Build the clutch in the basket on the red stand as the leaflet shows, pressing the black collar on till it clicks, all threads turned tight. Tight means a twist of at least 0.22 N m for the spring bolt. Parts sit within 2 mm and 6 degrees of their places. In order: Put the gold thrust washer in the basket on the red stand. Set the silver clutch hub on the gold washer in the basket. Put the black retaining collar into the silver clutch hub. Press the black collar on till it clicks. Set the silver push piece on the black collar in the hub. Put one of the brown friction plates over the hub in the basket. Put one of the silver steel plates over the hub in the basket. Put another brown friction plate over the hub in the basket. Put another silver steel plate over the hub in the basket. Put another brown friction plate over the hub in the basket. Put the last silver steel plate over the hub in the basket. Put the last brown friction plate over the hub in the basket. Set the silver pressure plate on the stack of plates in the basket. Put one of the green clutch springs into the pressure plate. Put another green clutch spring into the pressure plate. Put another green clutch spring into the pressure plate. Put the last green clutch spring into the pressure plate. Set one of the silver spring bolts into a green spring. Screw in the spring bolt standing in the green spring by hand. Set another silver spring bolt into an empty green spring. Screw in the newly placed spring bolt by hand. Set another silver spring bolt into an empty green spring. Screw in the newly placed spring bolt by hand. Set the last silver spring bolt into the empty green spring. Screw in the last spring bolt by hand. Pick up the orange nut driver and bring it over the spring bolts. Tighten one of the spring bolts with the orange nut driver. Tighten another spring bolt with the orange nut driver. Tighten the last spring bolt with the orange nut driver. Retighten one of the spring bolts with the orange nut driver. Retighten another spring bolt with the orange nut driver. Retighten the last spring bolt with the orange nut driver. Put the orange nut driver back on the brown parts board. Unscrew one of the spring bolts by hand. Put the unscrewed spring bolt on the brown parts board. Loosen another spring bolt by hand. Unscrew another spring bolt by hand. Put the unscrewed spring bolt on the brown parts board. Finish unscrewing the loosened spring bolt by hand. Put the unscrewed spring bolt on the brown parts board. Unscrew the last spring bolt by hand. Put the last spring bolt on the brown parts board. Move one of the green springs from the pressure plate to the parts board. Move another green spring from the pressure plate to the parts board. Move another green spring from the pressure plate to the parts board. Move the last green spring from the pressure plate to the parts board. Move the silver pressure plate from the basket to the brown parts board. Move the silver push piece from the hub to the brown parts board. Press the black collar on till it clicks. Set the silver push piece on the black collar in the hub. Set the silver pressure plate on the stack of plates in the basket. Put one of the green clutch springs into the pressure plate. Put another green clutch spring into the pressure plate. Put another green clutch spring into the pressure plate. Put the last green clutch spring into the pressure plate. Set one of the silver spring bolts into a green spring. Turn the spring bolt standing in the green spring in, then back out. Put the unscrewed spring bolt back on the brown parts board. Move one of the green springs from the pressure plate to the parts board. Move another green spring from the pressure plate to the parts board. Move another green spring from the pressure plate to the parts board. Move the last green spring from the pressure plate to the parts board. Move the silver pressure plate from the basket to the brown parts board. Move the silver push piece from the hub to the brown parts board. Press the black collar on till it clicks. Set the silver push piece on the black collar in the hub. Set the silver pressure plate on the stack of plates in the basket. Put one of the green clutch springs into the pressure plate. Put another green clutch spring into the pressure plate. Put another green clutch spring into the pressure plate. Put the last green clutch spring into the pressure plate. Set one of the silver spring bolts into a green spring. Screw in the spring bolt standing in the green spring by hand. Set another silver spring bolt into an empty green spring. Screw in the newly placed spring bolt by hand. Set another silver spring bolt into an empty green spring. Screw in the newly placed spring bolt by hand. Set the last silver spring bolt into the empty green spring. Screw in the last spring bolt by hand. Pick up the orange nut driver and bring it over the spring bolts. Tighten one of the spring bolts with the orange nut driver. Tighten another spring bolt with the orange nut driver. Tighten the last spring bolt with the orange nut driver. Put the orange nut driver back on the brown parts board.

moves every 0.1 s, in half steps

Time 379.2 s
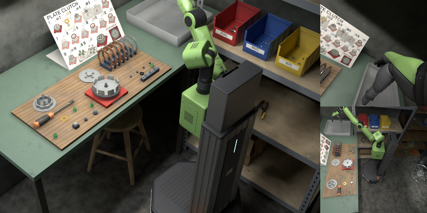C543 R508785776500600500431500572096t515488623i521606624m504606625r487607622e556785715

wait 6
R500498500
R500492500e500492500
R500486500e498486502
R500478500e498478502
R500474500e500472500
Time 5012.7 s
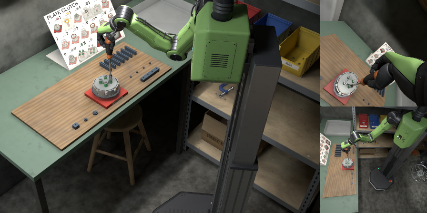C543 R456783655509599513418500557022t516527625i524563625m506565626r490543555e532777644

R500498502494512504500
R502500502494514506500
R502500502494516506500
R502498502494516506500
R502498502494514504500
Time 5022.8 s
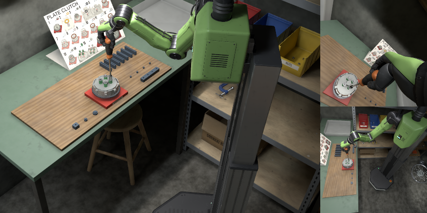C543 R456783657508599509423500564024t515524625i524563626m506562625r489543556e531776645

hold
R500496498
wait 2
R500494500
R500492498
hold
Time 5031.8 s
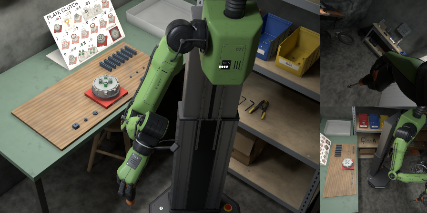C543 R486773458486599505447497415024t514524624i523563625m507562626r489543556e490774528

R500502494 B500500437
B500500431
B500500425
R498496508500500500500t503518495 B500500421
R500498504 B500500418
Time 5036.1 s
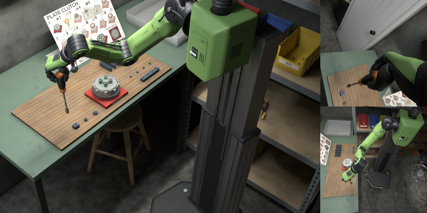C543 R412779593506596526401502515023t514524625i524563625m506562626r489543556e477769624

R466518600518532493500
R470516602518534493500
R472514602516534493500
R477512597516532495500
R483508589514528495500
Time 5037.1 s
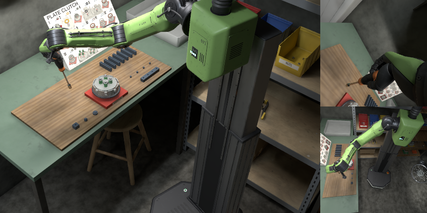C543 R403784629527589537416503554023t515524625i525563625m506562626r489543556e472758637

hold
hold
hold
R500504498
R500516498e500516498
R500534500e500534500
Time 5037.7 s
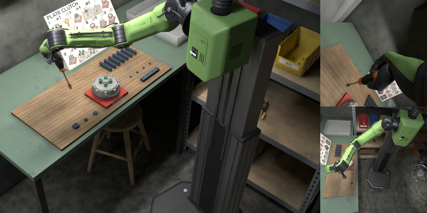C543 R403785629527589537416503553023t515524625i525563625m506562626r489543556e472759637

R500548500e500546500
R500554500e502548500
R500550498e502546500
R500542498e500544500
R500538498e498542500
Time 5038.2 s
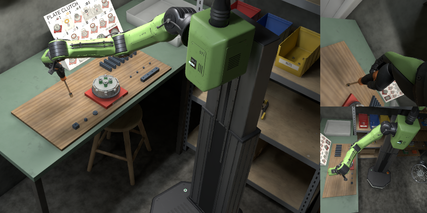C543 R403798629527589537416504553023t515524625i525563625m506562626r489543556e472771637

R502532500e496540500
R500518500e496526500
hold
hold
hold
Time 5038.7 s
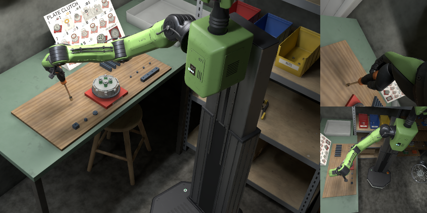C543 R403802629527589537416503553023t515524625i525563625m506562626r489543556e472777637

hold
R502500500
hold
hold
R504508504500504500500
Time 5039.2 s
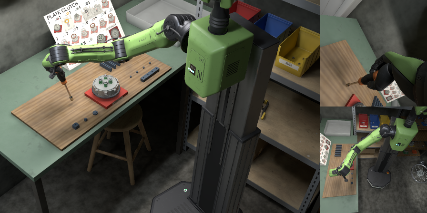C543 R403802629527589537416503554023t515524625i525563625m506562626r489543556e472777637

R506518508500506500500
R507526510500510502500
R504528508498510504500
R496524496494510506500
R487520483490508507500
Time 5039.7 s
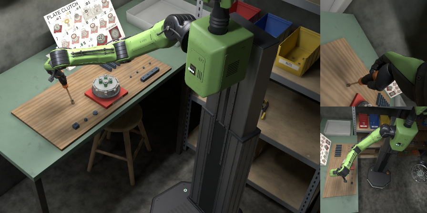C543 R404809630527591532420503560023t515524625i525563625m506562626r489543556e473778637

R474518469486506509500
R468522462485504511500
R464528460483504513500
R464534460481504515500t503518495i497487495m501496499
R468538462483504515500
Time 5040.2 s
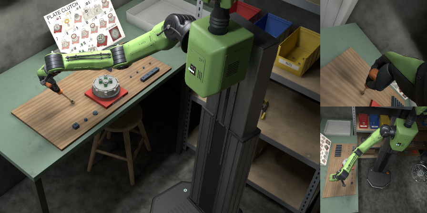C543 R395815620518597517423503563023t516524625i524563625m506562625r489543556e471780630

R470540462483502517500
R470542464483502517500
R472546466483504517500
R474548469483504517500
R478550471483502517500
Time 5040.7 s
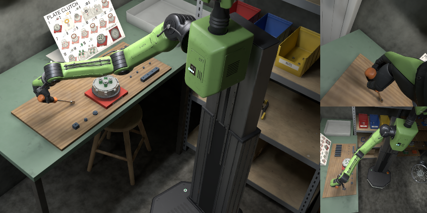C543 R387826611505600503424502565024t516523625i523563625m507563625r489543556e472783624

R481550475483502519500t501519495i498488496
R485548477483502519500
R489540483485502515500
R491530488489500511500
R496518494494500506500
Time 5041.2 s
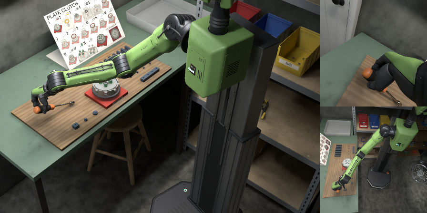C543 R384836607493599491424501566025t516523625i523563625m507563625r489543556e475786623

hold
R500502498
hold
hold
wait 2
R498508496496500504500t500519495m499495499
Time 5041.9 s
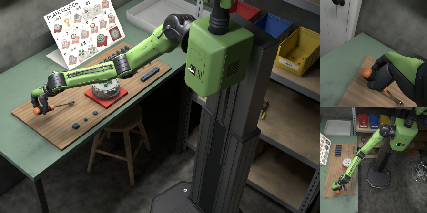C543 R384837607493599491425501566025t516523625i523563625m507563626r489543556e475787623

R496518494494500506500
R496528494490500509500
R496532492489500511500
R496536494489500511500
R496536494489500511500
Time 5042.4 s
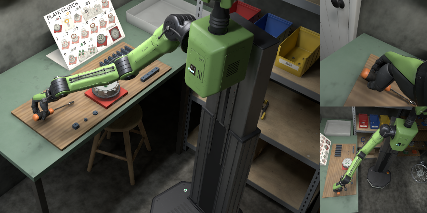C543 R382844605485597482425500566024t515524624i523563625m507564626r489543556e478788623

R498534496489500511500
R500532498487500511500
R500528498489500511500
R500522500490500509500
R500514500494500506500
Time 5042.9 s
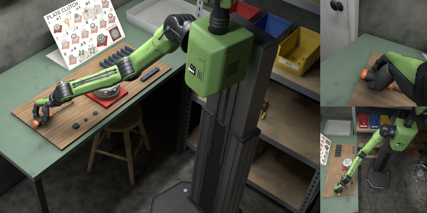C543 R381851604477594474425500566024t515524624i523563625m507564626r489543556e480790623

R500508500496500504500
hold
R500502500498500502500
hold
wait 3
R502502498
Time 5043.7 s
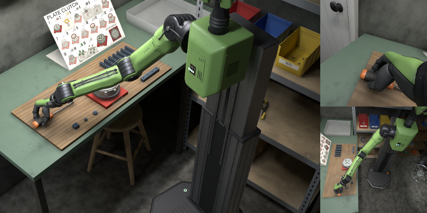C543 R381852604476593472425500566024t515524624i523563625m507564626r489543556e481791624

R502502498498500502500
R502504500
R500502500
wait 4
Rt500509498i500494498m500497499
Rt501500500i500500501m500499500
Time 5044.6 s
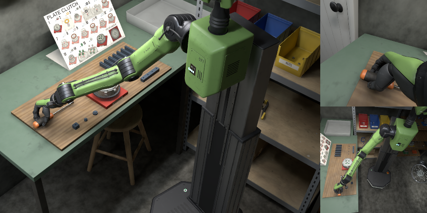C543 R381852604476593472425500566025t514523624i523563625m507564626r489543556e481791624

Rt500499500i500502500m500502500
Rt500498500i499503500m500503500
Rt500497500i500504500m500504500
Rt500493500i500509500m500510500r500499502
Rt500491500i500513500m500513500r500499505
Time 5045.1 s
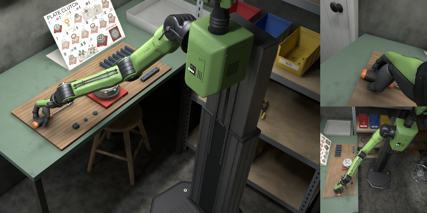C543 R381852604475593472425500566035t515519625i523569626m507569626r489543556e481791624

Rt500495500i500511499m500510499
Rr501499505
Ri501502500r501499505
Rr500499504
Rr500499503
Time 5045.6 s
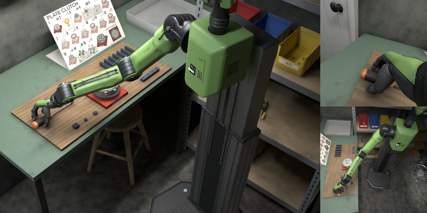C543 R381852604475593472425500566051t515514625i524580626m507579625r490541564e481791624

Rr500499502
hold
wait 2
R500494500502500498500
R498484498506500496500
R496470496508500494500
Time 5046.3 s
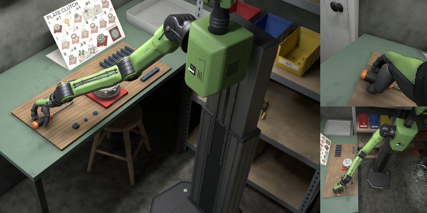C543 R381850604477594474425500566051t515514625i524580626m507579625r490540566e481790624

R496462496510500491500
R496456496512500491500
R498454498513500489500
R500456498511500489500
R500462498510500491500
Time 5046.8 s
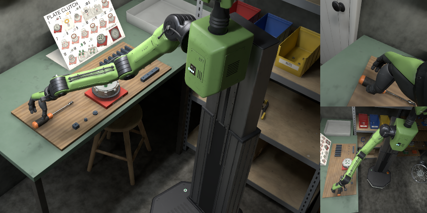C543 R381840604485597483425500566051t515514625i524580626m507579625r490540566e477788623

R502474500506500494500
R502488500504500496500
hold
hold
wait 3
R502488498t500492500i500508500m500509500
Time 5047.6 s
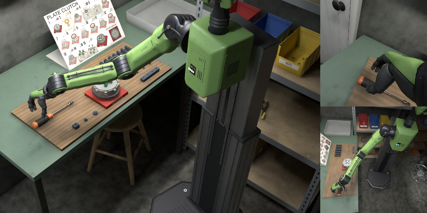C543 R381837604488598485425500566051t515514625i524580626m507579625r490540566e476787622

R504474498504498500500t500484500i500517500m500517500
R510450497506498500500t501477499i500520500m500523500
R516432497508496500500t501481498i500515499m500518500
R524420495510496501500i500510498
R530416494512496499500
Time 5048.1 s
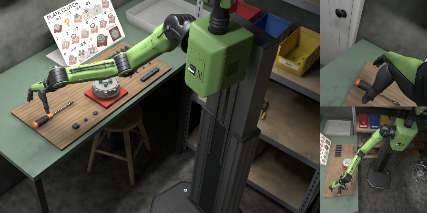C543 R384824603487599491423496564096t515489623i524603625m507605626r490540566e476786626

R535416490510496499500
R537416488510494501500
R543418490510494501500
R548422491510494501500
R550428493508496502500
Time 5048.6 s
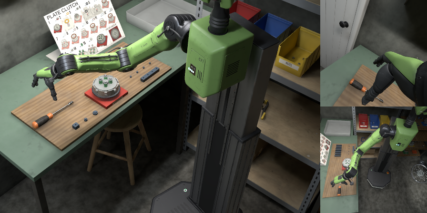C543 R395803601486599499421489560096t515488623i524606624m507606626r490540566e476784631

R550438493508496502500
R540456496506496500500
R526472497504498500500
R512488497502498500500
hold
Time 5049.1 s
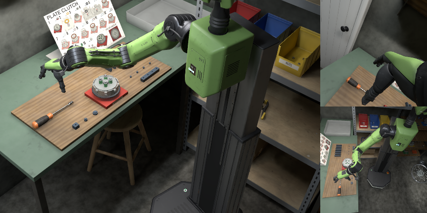C543 R403792601484599504419485557096t515488623i524606624m507606626r490540566e476782634

R500500500
hold
hold
R494510498500500498500t500513501i500492501m500492499
R484524497500498496500t500517501i500488501m500489499
R474544493498496492500t500515501i500487501m500488500
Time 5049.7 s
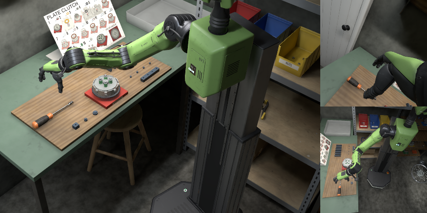C543 R401796600486599503418487556080t515501624i524596625m507597625r490540566e476783633

R465562492497496490500t500512500i500488500m500487501
R463574490497496490500t500512500i500488500m500487500
R465580490497494490500t500506500i500489500m500488500
R471582490497494490500t500505500i500495500m500495500
R477582491495494490500t500499500i500499500
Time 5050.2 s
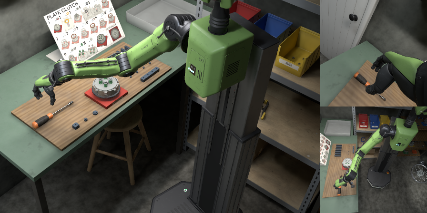C543 R393815598497600500415497553053t515513624i524581626m507581625r490540566e476786626

R480584495496494494500t500505500i500498500m500499500r500500499
R482584499494496498500t500502500i500497500m500497500r500500501
R486584507494498500500t500505500r500500499
R489578513494500504500t499500500r500500501
R493560510494500504500
